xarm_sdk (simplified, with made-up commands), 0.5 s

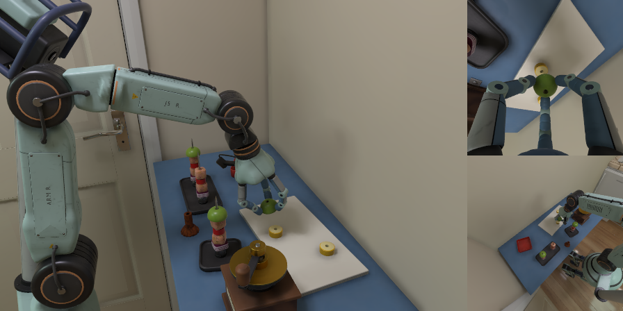R 418 -108 101, 28 -7 -96, 95 -7 29, 37, tips 0 -26 146, 23 14 147, -22 13 146. Base. Camera -15 -738 605, 43 79 -44, 86 -51 -5
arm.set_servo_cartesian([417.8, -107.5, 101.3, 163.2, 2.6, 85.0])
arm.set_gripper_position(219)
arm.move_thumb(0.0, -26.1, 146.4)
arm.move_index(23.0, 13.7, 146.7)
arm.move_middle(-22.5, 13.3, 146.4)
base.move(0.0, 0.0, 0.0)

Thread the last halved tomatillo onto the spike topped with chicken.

arm.set_servo_cartesian([385.2, 8.1, 158.9, 162.4, 1.8, 97.3])
arm.set_gripper_position(129)
arm.move_thumb(0.0, -21.4, 145.1)
arm.move_index(16.4, 9.6, 144.3)
arm.move_middle(-17.6, 10.4, 144.8)
base.move(0.0, -0.1, 0.0)
